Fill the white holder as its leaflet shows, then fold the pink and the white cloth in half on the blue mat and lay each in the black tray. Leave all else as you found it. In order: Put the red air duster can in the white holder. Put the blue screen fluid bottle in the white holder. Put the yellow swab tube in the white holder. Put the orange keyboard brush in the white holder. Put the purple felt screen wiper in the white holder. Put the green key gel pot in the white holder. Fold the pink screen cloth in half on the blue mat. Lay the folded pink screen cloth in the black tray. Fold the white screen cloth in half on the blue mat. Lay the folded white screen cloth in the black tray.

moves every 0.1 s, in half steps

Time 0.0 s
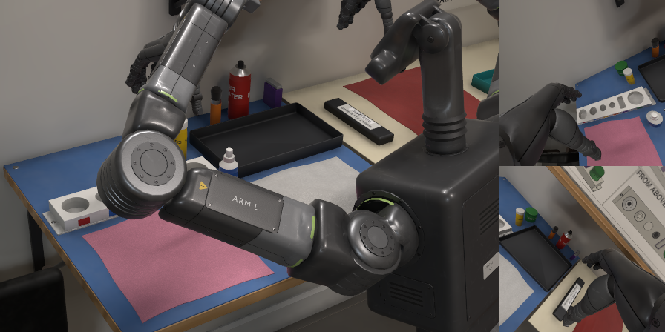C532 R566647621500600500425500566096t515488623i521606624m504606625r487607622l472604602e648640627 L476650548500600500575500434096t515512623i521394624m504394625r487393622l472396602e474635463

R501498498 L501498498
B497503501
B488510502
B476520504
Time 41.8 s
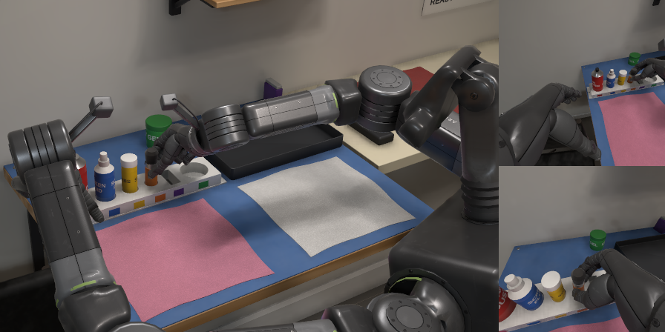C532 R466700570441581497494500600018t515530624i524564625m506563625r490543556l478541551e570659573 L444668496533589531569500428096t515512623i521394624m504394625r487393622l472396602e479659401

Rt500499500i500502500m500501500
Rt500499500i500502500m500502500
Rt500498500i500502500m500502500
Rt500494500i500505500m500506500r500499501l500499501
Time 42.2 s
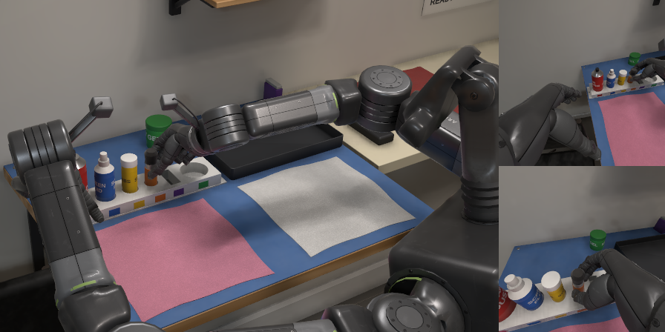C532 R466700570441581497494500600023t515528624i524567625m506566625r490543556l478541551e570659573 L444668496533589531569500428096t515512623i521394624m504394625r487393622l472396602e479659401

Rt500490500i500510500m500509500r500499502l501498503
Ri500507500m500508500r500498506l501498505
Ri500504500r500499504
hold
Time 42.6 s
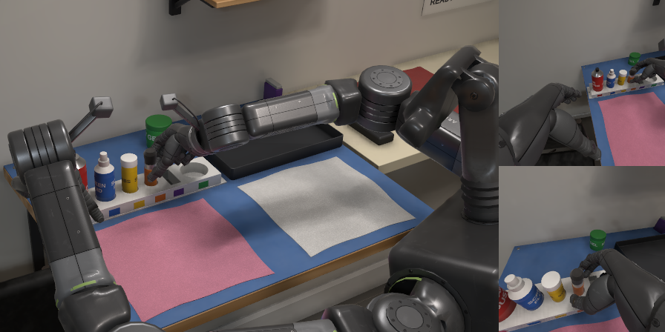C532 R466700570441581497494500600041t515519624i524575625m506575625r490541561l479539556e570659573 L444668496533589531569500428096t515512623i521394624m504394625r487393622l472396602e479659401

Rr500498503l500500502
R504496499r500498503
R515480500r500499503l500500502e505484503
R528462502r500500502l500500502
R537452504500502500500
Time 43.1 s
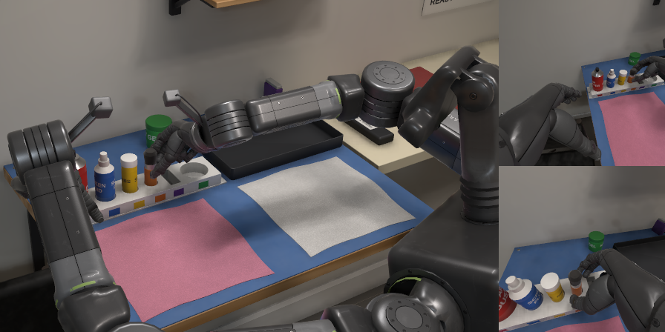C532 R468697570441581497494500600041t515518624i524575625m506575625r490539564l478539558e572656574 L444668496533589531569500428096t515512623i521394624m504394625r487393622l472396602e479659401

R541454507r500501501l500500501
R543462519500506500500r500501501
R548472538498512501500
R558482558496522501500e539490526
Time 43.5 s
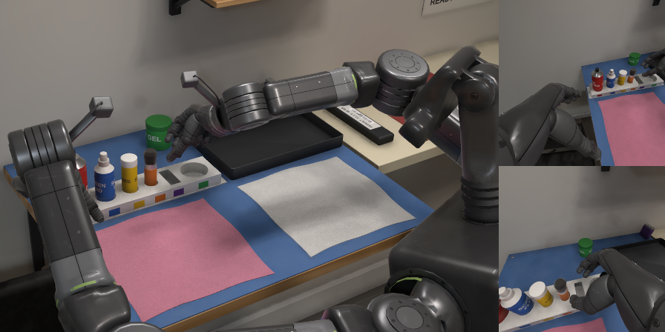C532 R476690573441581499498500600041t515518624i524575625m506575625r490540566l478539559e578653578 L444668496533589531569500428096t515512623i521394624m504394625r487393622l472396602e479659401

R567484574496528499500e546490528
R572484583496530499500e548490528
R571486586496532501500e547496526
R570494590496534501500e542500523
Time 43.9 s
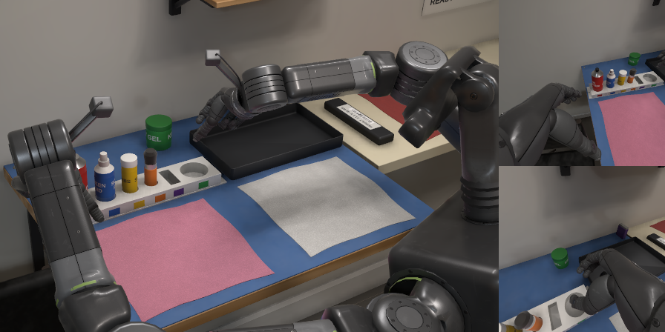C532 R489687589441580508518503598041t515518624i524575625m506575625r490540566l478539559e588651584 L444668496533589531569500428096t515512623i521394624m504394625r487393622l472396602e479659401

R563504590496534501500e535506519
R559522589496532499500e530516518
R557534588496532501500e528520517
R559540589498530501500
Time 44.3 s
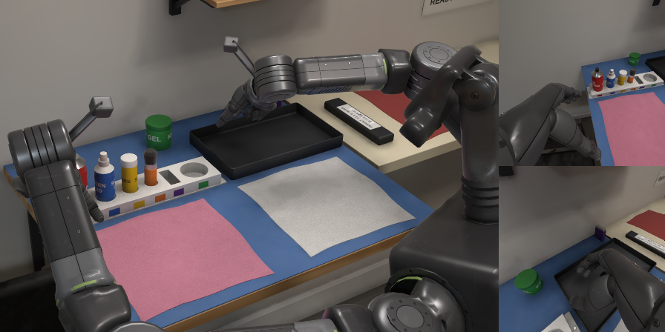C532 R501691607444581519539506592041t515518624i524575625m506575625r490540566l478539559e595653588 L444668496533589531569500428096t515512623i521394624m504394625r487393622l472396602e479659401

R558536587498530501500
R561528589496530501500
R561520591496530501500e522512510
R562504592496530501500e523504508
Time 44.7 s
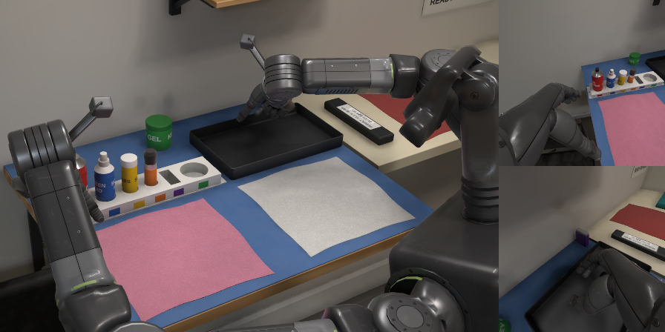C532 R513697625448581528557508582041t515518624i524575625m506575625r490540566l478539559e602657591 L444668496533589531569500428096t515512623i521394624m504394625r487393622l472396602e479659401

R561494591498530501500e518502505
R562482592498530501500e511500503
R561476591496528501500e507498502
R558472585496526501500e502492499
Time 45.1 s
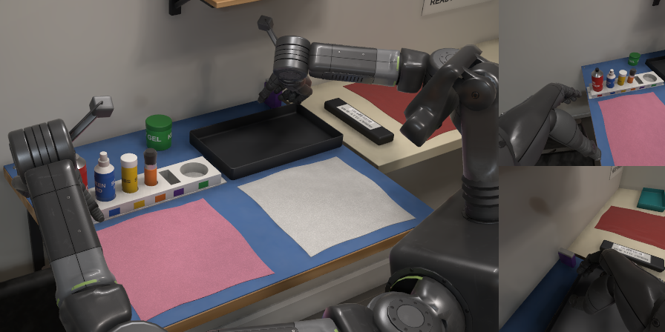C532 R525695644454581536572510568041t515518624i524575625m506575625r490540566l478539559e605657592 L444668496533589531569500428096t515512623i521394624m504394625r487393622l472396602e479659400

R552474581498526501500
R540478567500520500500
R526486549500514500500
R514494525500508500500
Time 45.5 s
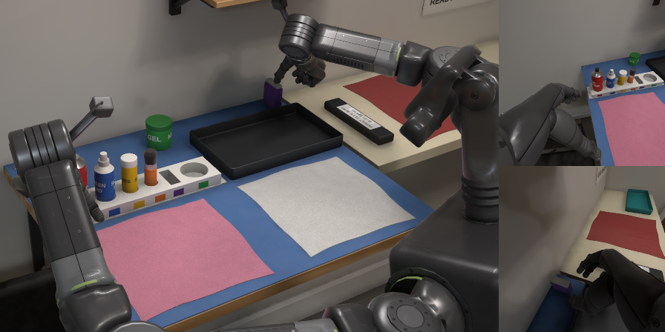C532 R533691658460582541581511557041t515518624i524575625m506575625r490540566l478539559e604656592 L444668496533589531569500428096t515512623i521394624m504394625r487393622l472396602e479659401

hold
hold
R502498499500500500500
hold
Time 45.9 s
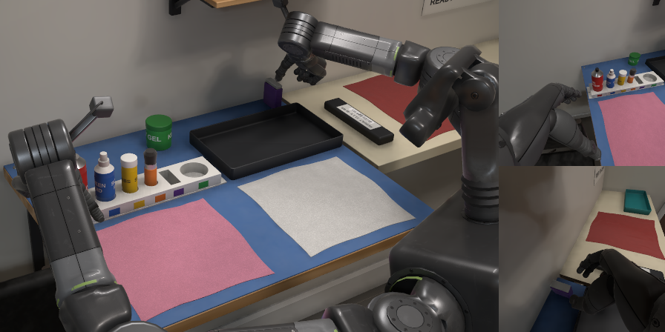C532 R533691659460582541582511556041t515518624i524575625m506575625r490540566l478539559e603656591 L444668496533589531569500428096t515512623i521394624m504394625r487393622l472396602e479659401

R502498499
R499504502t500505500i500496500m500495500
R492518509500498500500
R485532515500496500500i500496500
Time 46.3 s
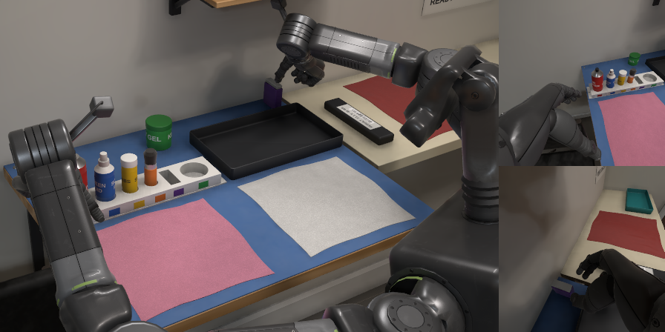C532 R532693660460582541582511557033t515522624i524571625m506571625r490540566l478539559e602657591 L444668496533589531569500428096t515512623i521394624m504394625r487393622l472396602e479659401

R483542520500494500500t501509499i499497500m500496499r500500499l501500500
R483542520t500501500i499500500m500499500r500500501
R486536517500496500500i500500501
R489524512r500500501
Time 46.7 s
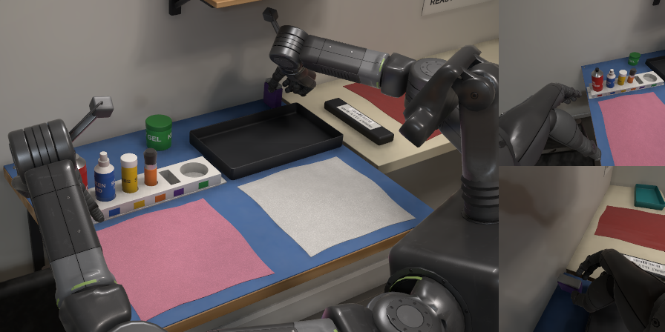C532 R529702664459582539580511559030t515525624i524570626m506569625r490540566l479539559e597662590 L444668496533589531569500428096t515512623i521394624m504394625r487393622l472396602e479659401

R496512507501498502500m500501500
hold
Ri500500499
hold
hold
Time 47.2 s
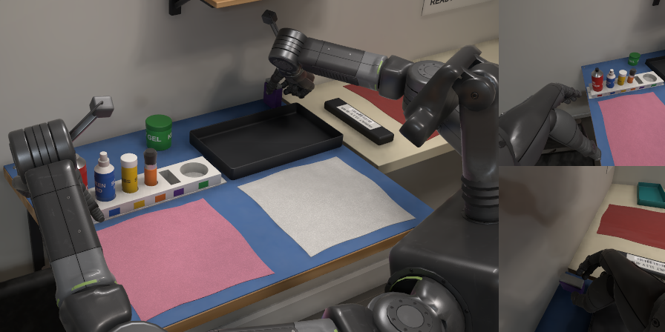C532 R528703665458582539579512560031t515524624i524570625m506570625r490540566l479539559e596663590 L444668496533589531569500428096t515512623i521394624m504394625r487393622l472396602e479659400

hold
R503498497
hold
hold
R501496498
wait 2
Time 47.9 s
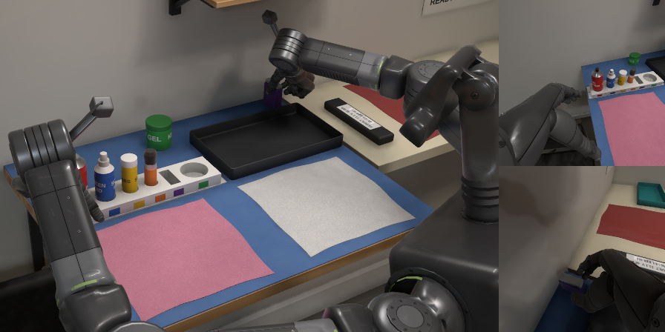C532 R528703665458582539579512560031t515524624i524570625m506570625r490540566l479539559e596663590 L444668496533589531569500428096t515512623i521394624m504394625r487393622l472396602e479659400

R502500499t500502500i500499500m500498500
Rt500505500i500496500m500495500
R502500499t500505500
Rt500505500i500496500m500495500
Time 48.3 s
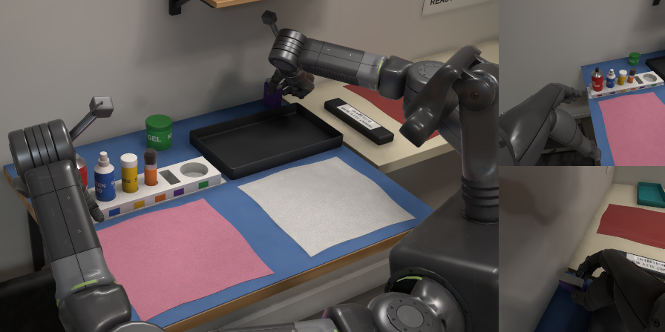C532 R528703665458582539579512560022t515529624i524566625m506565625r490540566l479539559e596663590 L444668496533589531569500428096t515512623i521394624m504394625r487393622l472396602e479659401

R502498499t500504500i500496500m500495500
Rt500504500i500496500m500495500
Rt500499500i500496500m499500500
Ri500496501m500501500
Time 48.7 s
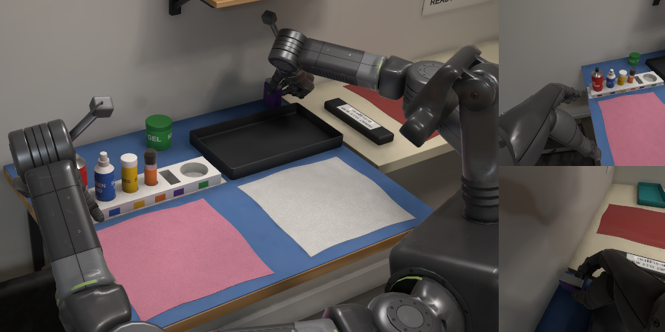C532 R528703665458582539579512560019t515529625i524562625m506563626r490540566l479539559e596663590 L444668496533589531569500428096t515512623i521394624m504394625r487393622l472396602e479659401

Rt500505499i499500500m500497499
R501494498t501513497i499498499m500494498r500500498l500500499
R503478497t501519495i499495498m500491497r500500497l500500497
R504458491t501518494i499492497m499491496
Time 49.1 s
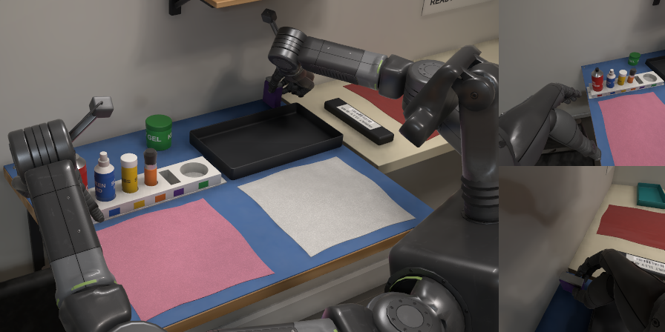C532 R528701664458582539579512560015t516532624i524563626m507562626r490540564l479539557e596662590 L444668496533589531569500428096t515512623i521394624m504394625r487393622l472396602e479659401

R508446471i499491497m499490496r500500497l501500497e515466502
R512448447r500500497e531468508
R515456421r500500497l501501498e543472511
R517470401r500500497l500500498e545482512
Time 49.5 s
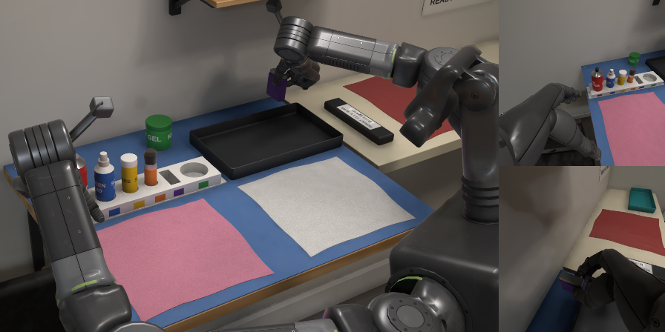C532 R530692653458582539579512560015t515532624i524563625m506562625r491540561l479540554e602656591 L444668496533589531569500428096t515512623i521394624m504394625r487393622l472396602e479659400

R516478389
R515486385r500500497l500500498
R508488383
R504490384
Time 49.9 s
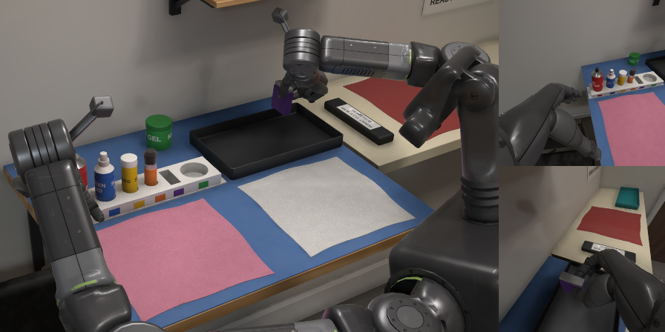C532 R532689631458582540579512560015t515532624i524563625m506562625r491540558l479540552e609654593 L444668496533589531569500428096t515512623i521394624m504394625r487393622l472396602e479659401

R494488385r499501499l500501499e483484492
R481484389
R461476395499498498500
R445474403r500502499l500501499e428464467
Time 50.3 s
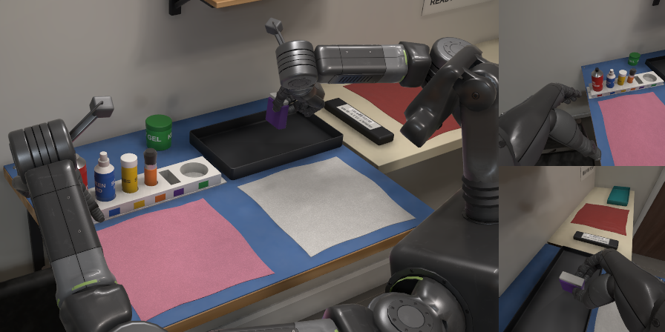C532 R526686609458582539579511560015t515532624i524563625m506562625r490541557l479541551e603651591 L444668496533589531569500428096t515512623i521394624m504394625r487393622l472396602e479659401

R431472412e419438450
R425470420e420424438
R423480422e416434426
R422490423e415450422
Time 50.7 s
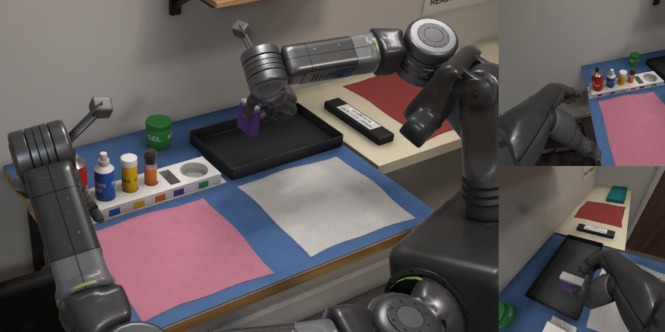C532 R511681593459582539579511560015t515532624i524563625m506562625r490542556l478541551e588638579 L444668496533589531569500428096t515512623i521394624m504394625r487393622l472396602e479659401

R416504426e414480425
R412514434e412506427
R410524441e409524424
R407528446501498502500e410550426
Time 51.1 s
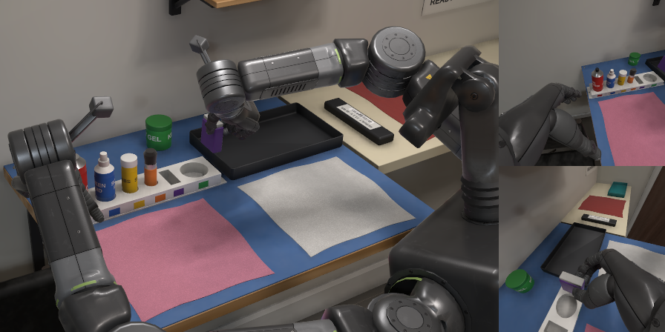C532 R493685580459582539579511560015t515532624i524563625m506562625r490542556l478541551e570637564 L444668496533589531569500428096t515512623i521394624m504394625r487393622l472396602e479659401

R408532449e416568426
R417530457e422578423
R436532466e438574430
R457526479e457556444
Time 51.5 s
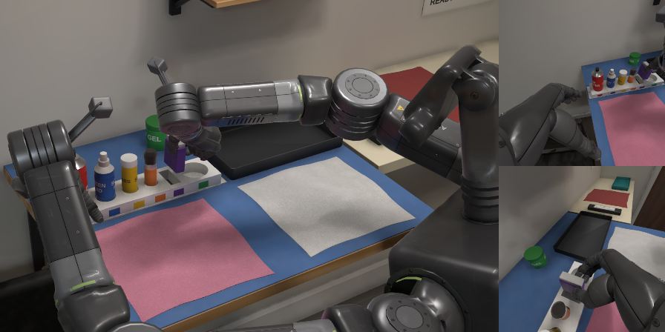C532 R477691572459582539579511561015t515532624i524563625m506562625r490542556l478541551e555651550 L444668496533589531569500428096t515512623i521394624m504394625r487393622l472396602e479659401

R481514491e479532469
Rt500516495r500501499
hold
R504498501
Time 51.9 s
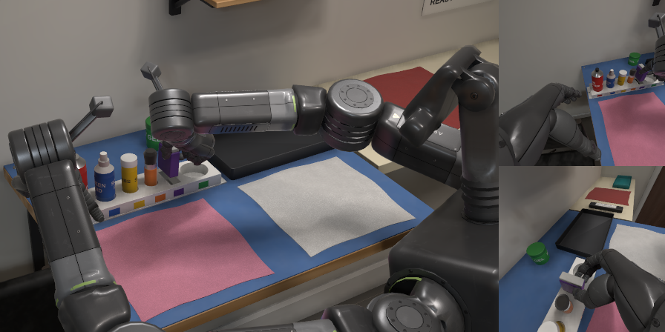C532 R475693572458582539578511561015t515532624i524562625m506562625r490543556l478541551e553654546 L444668496533589531569500428096t515512623i521394624m504394625r487393622l472396602e479659401

hold
hold
R504506501501502498500
R504514501501502496500
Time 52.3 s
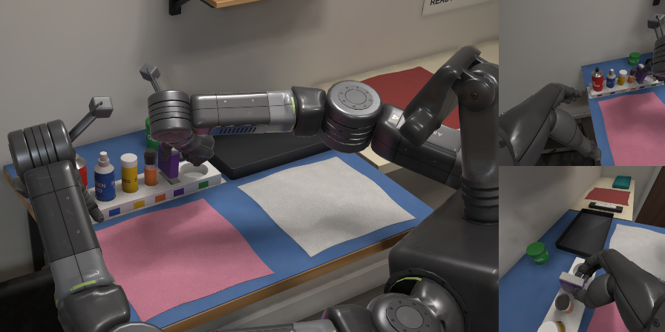C532 R475694572459582540579510560015t515532624i524562625m506562625r490543556l478541550e552655546 L444668496533589531569500428096t515512623i521394624m504394625r487393622l472396602e479659401

R504524499501502496500
R504528499
R504532501e496530499
R504530501e496530501
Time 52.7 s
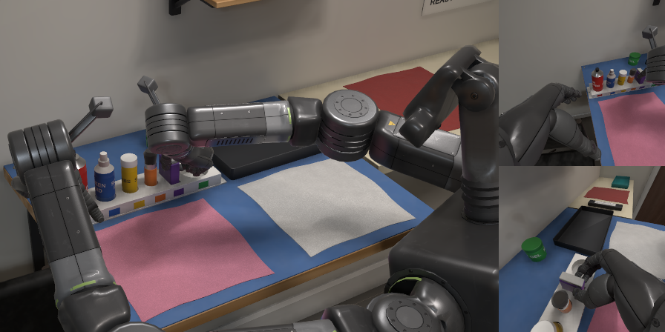C532 R475700572461583540579509560015t515532624i524562625m506562625r490543556l478541550e551658545 L444668496533589531569500428096t515512623i521394624m504394625r487393622l472396602e479659401

R504522501
hold
R504498499
hold
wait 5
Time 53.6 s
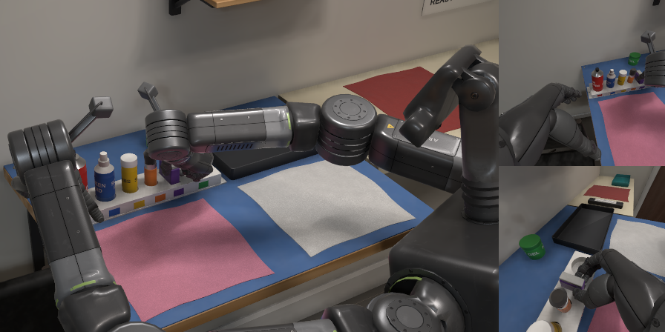C532 R475702572461583540580509560015t515532624i524562625m506562625r490543556l478541550e551661546 L444668496533589531569500428096t515512623i521394624m504394625r487393622l472396602e479659401

R506496500t500508498i499495499m500495498
Rt500501500i500499500m500499500
R506496500t500499500i500501500m500501500
R504496499t500499500i500502500m500502500
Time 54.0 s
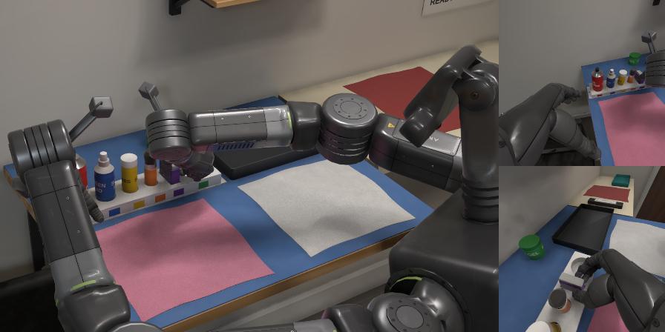C532 R476702572461583540579509560018t515530625i524563625m506563626r490543556l478541550e552661546 L444668496533589531569500428096t515512623i521394624m504394625r487393622l472396602e479659401

Rt500499500i500503500m500502500
Rt500498500i500503500m500503500
Rt500497500i500503500m500503500
Rt500497500r500499502l500499503
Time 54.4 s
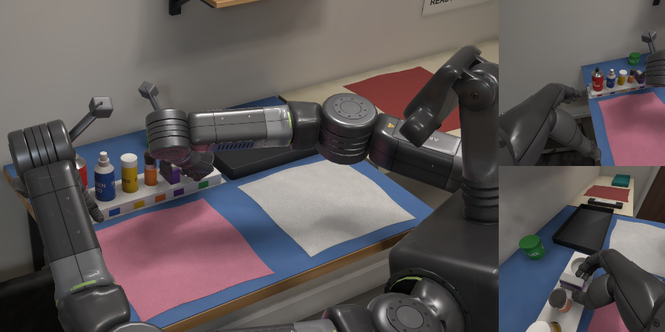C532 R476701572461583540579509560024t515527625i524567625m506567626r490543556l478541551e551661546 L444668496533589531569500428096t515512623i521394624m504394625r487393622l472396602e479659401

Rr500498506
R509488495r500499505l501498506
R517472487r500499503l500499503
R523456485r500498504
